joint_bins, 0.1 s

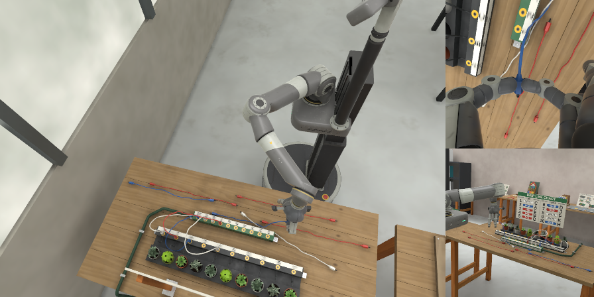R joints -41 77 77 96 116 -87 61, 112 627 193, 10 17 -98, 20 -97 -15, 5, tips 0 -16 158, 30 105 171, 0 12 160, -30 111 168. Torso joints 906. Base. Camera 205 1032 1547, 19 -47 -86, -97 -22 -9

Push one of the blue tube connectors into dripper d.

136 122 133 131 130 125 123 0 128 129 127 128 128 128 128 128 127 128 126 129 128 128 128 128
